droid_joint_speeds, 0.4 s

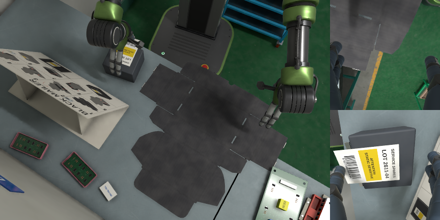R joints -9 30 46 7 -115 10, 551 -133 905, 0 0 -100, 100 0 0, 126, tips 0 -75 146, 12 74 147, -12 74 147. L joints 19 36 35 -13 -109 -19, 548 404 905, 0 0 -100, -100 0 0, 126, tips 0 75 145, 12 -74 147, -12 -74 147. Torso joints 812. Base. Camera 985 177 1812, -30 -10 -95, -36 93 1

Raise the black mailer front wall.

[0.02, 0.08, -0.10, 0.19, 0.08, 0.21, 0.13, 0.000, 0.030, 0.000, 0.000, -0.030, 0.000, 0.000, -0.030, 0.000, -0.04, -0.05, 0.14, 0.21, -0.05, 0.26, 0.12, 0.000, -0.031, 0.000, 0.000, 0.031, 0.000, 0.000, 0.031, 0.000, 0.000, 0.000, 0.000, 0.000]
